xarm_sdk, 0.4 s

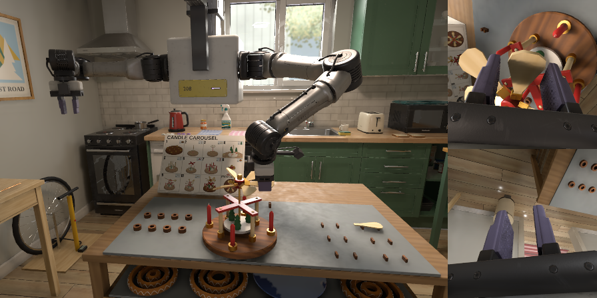R 339 -431 1287, 1 0 -100, -48 87 0, 28. L 389 276 1078, -50 3 -87, 87 7 -49, 52. Base. Camera 1160 301 1360, -95 -19 -23, -19 98 -1
right.set_servo_cartesian([339.4, -430.5, 1287.3, 180.0, 0.4, -151.0])
right.set_gripper_position(253)
left.set_servo_cartesian([388.9, 275.8, 1078.0, -150.4, -3.3, 92.7])
left.set_gripper_position(467)
base.move(0.0, 0.0, 0.0)

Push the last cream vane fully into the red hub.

right.set_servo_cartesian([339.9, -430.3, 1287.4, 180.0, 0.4, -151.0])
left.set_servo_cartesian([389.8, 316.2, 1105.9, -155.4, -1.0, 93.4])
left.set_gripper_position(558)
